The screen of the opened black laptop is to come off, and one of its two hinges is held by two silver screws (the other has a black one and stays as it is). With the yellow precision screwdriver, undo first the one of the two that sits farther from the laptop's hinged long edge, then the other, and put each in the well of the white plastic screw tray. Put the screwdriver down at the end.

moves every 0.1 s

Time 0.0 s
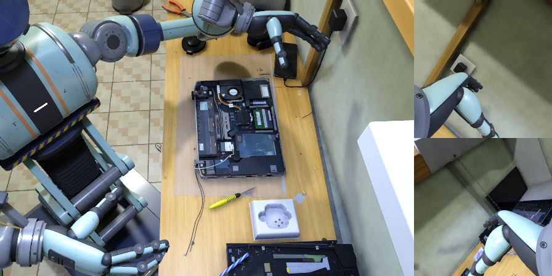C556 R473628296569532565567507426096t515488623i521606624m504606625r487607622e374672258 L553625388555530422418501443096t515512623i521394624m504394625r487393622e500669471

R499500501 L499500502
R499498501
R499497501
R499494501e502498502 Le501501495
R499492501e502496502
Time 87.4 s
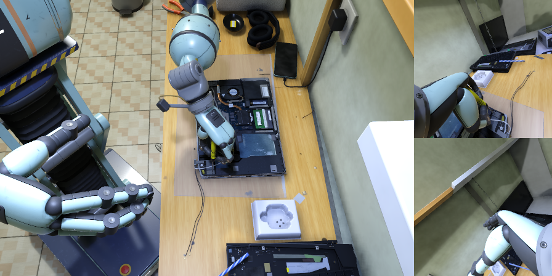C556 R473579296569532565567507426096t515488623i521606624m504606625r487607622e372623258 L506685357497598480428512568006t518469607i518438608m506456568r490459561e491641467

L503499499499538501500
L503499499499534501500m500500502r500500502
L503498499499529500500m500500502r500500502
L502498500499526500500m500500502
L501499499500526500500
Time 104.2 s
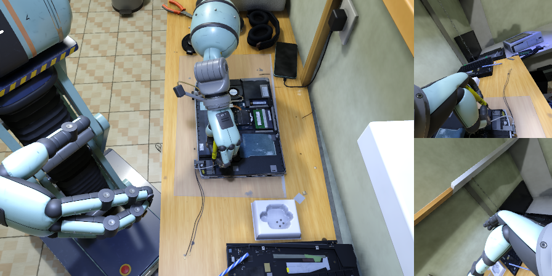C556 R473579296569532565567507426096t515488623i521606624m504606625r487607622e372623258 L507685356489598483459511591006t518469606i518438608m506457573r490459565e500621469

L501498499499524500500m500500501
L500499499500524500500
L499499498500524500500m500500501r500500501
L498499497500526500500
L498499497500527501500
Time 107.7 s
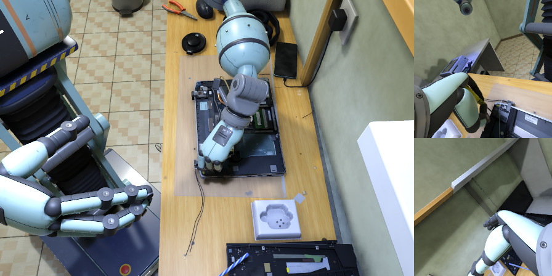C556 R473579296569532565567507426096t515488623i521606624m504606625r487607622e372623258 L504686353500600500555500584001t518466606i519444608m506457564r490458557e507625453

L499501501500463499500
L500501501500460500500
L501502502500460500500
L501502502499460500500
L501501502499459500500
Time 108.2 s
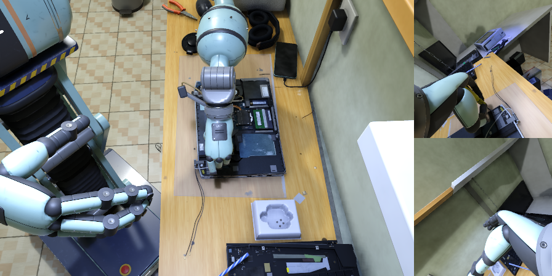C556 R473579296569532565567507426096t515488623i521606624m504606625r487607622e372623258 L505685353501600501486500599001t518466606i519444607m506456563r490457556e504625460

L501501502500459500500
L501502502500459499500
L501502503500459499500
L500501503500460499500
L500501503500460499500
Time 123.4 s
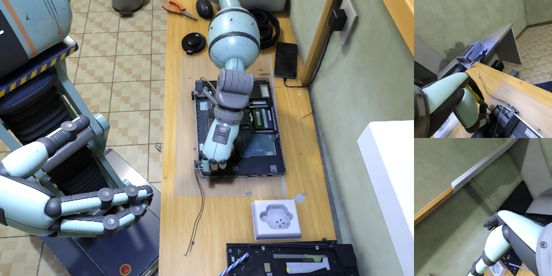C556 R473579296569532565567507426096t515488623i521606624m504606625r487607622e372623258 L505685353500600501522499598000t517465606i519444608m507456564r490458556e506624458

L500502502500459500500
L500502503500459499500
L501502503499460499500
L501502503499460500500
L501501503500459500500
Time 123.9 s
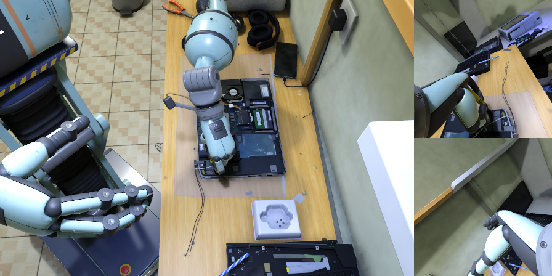C556 R473579296569532565567507426096t515488623i521606624m504606625r487607622e372623258 L505685353499600500449499586001t517465606i519444608m507455563r490457555e502630459

L500501503500459499500
L500502503500460499500
L500502503501460500500
L499501503501459500500
L498501504498467498500
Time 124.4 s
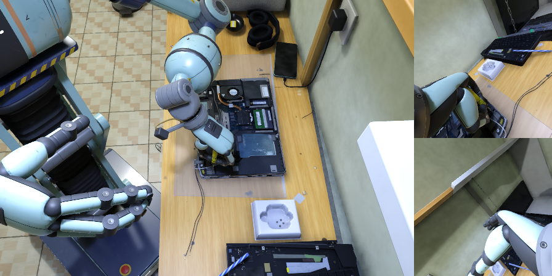C556 R473579296569532565567507426096t515488623i521606624m504606625r487607622e372623258 L506685354498600500404499527001t517465606i519444608m507455563r490457555e499646444

L497502506493483496500
L495502509489495494500
L495502511488499493500
L495502508491500494500t501497499i501503498
L497502504495500497500t500499500i500501500
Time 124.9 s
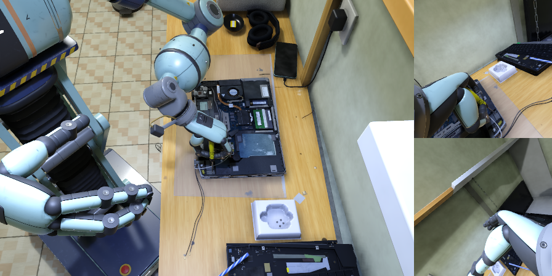C556 R473579296569532565567507426096t515488623i521606624m504606625r487607622e372623258 L504685357508598482401511511001t518465606i519444608m507455563r490457555e494649450

Lt500501500i500499500
hold
Lt500502500i500499500
Li500498500
Lt499504500i499496500
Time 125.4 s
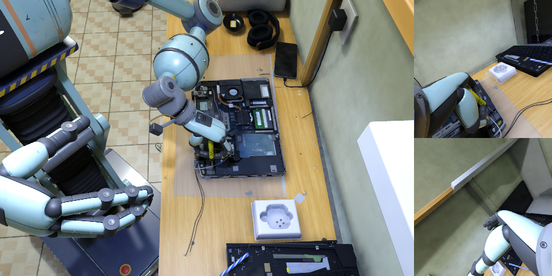C556 R473579296569532565567507426096t515488623i521606624m504606625r487607622e372623258 L504685357509598481401511511004t518468606i519443608m507455563r490457555e494649451

hold
L499500500t500502500i500498500
L499498501t500499500
L499497501t500498500
Lt500498500
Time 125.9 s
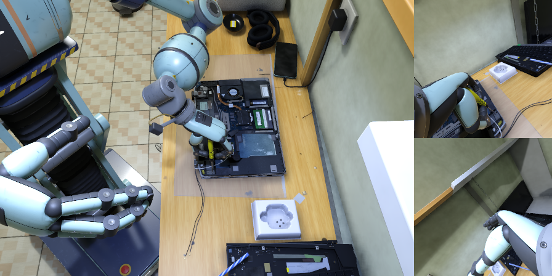C556 R473579296569532565567507426096t515488623i521606624m504606625r487607622e372623258 L504685357509598481401511511007t517469606i519439608m507455563r490457555e494649451

Li499499500m500501503r500501503
Lm500501507r500501505
Lm500502507r500501505
L499499501m500501507r500501506
L499498501500499499500m499500505r500501505
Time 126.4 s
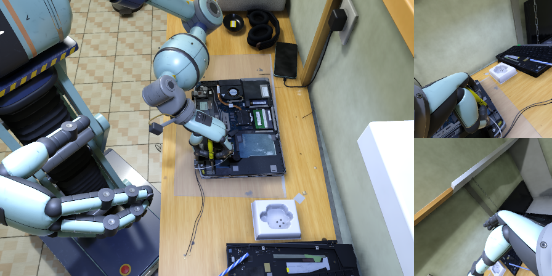C556 R473579296569532565567507426096t515488623i521606624m504606625r487607622e372623258 L504685357509598481401511511005t517468606i518438608m507457570r490459561e494649451

L500498501500507499500m500500502r500501504
L502499501501525499500m500499502r500501503
L504500502501539500500
L504500501500543501500r500500501e507460533
L504499500499542501500
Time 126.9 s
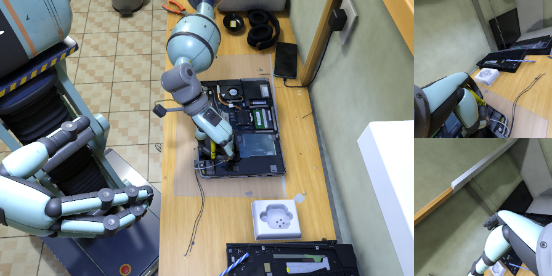C556 R473579296569532565567507426096t515488623i521606624m504606625r487607622e372623258 L506685357500598480419511557006t517468606i518438608m507456574r490460566e497634465

L503499499499538500500
L503499499499533500500
L502498498499530501500
L502498499499527501500
L501498499499524500500
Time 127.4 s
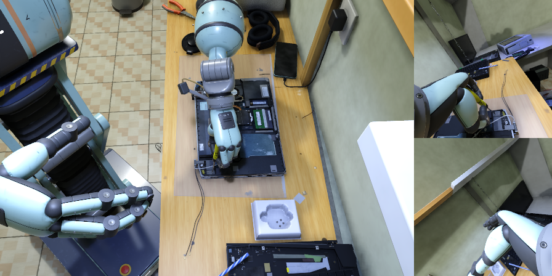C556 R473579296569532565567507426096t515488623i521606624m504606625r487607622e372623258 L507685356487598483467512594006t517468606i518438608m507456574r490460566e501620469

L500499499500524500500
L499499498500524500500
L499498497499526500500
L498499497500527500500
L498498497500528500500e508524468
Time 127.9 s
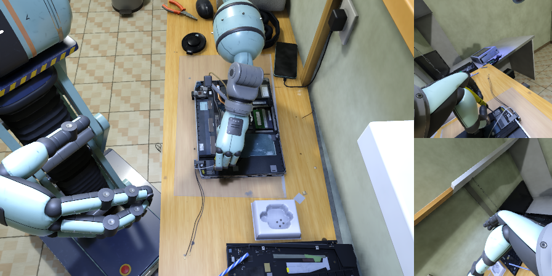C556 R473579296569532565567507426096t515488623i521606624m504606625r487607622e372623258 L508685354482598491513512598006t517468606i518438608m507456574r490460566e505621462

L498498497500535500500
L498499496499540500500
L498498497499528500500
hold
hold
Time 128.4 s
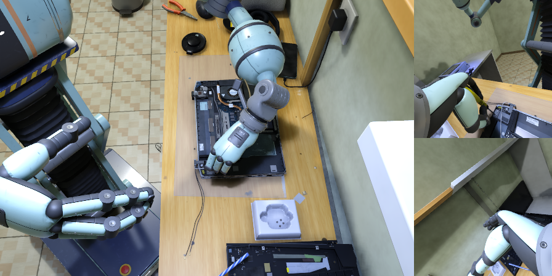C556 R473579295569532565567507426096t515488623i521606624m504606625r487607622e372623258 L507684353479598500559513580006t517468606i518438608m507456574r490460566e507628448

L498499502500500500500
hold
hold
L500500500
L500501501
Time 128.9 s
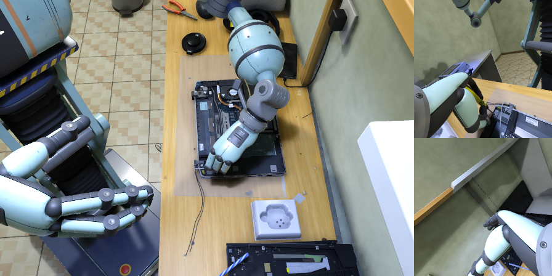C556 R473579296569532565567507426096t515488623i521606624m504606625r487607622e372623258 L507684353478598500559513580006t517468606i518438608m507456574r490460566e508628448

L499501502
L498501502
L499501501t501497501i501504500
Lt501495501i501506500
hold
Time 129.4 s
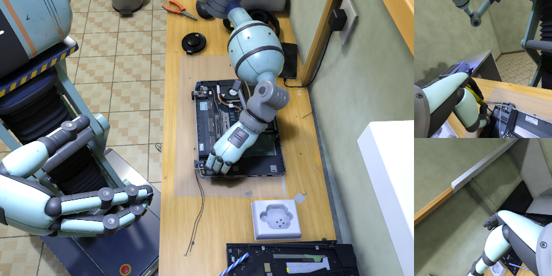C556 R473579296569532565567507426096t515488623i521606624m504606625r487607622e372623258 L507685353479598500559513580002t518466607i519441608m507456574r490460566e507629448

Lt500502500i500506500
Lt500501499i500501499
Lt500498498i500503498m500500499r500500499
L498501501t501494497i501504497m500500497r500500497
L499501501t501494497i501505497
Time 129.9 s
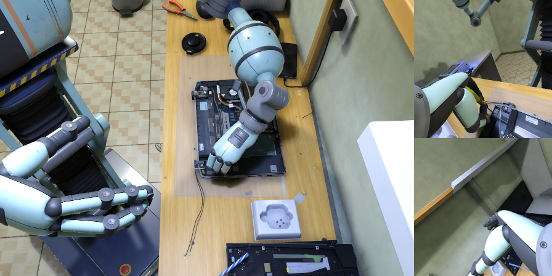C556 R473579296569532565567507426096t515488623i521606624m504606625r487607622e372623258 L507685353479598500559513580001t518466606i519444608m507456573r490460565e507629448

L499501501t500494497i501506497m500500497r500500497
Lm500500497r500500497
Lm500500497
L499501501m500500497r500500497
L496501501500500496500
